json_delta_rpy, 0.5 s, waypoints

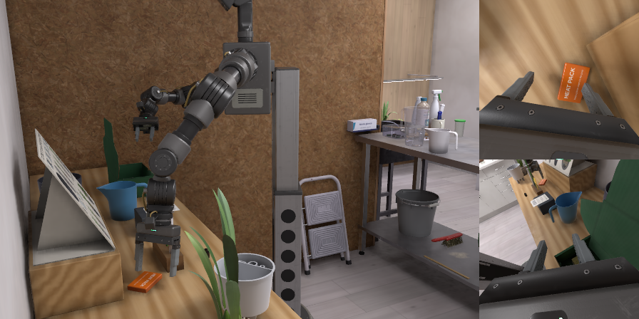R 499 -44 249, -6 85 -53, 100 7 0, 50. L 294 796 52, 9 25 -96, 95 -33 0, 94. Base. Camera 34 1928 624, 2 -97 -23, -100 -2 -2

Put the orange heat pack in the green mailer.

{"right": {"position": {"x": 0.3, "y": 0.0, "z": -0.2}}, "left": {"position": {"x": 22.2, "y": -3.2, "z": -35.4}, "rotation": {"roll": -1.3, "pitch": 0.4, "yaw": 1.0}}}
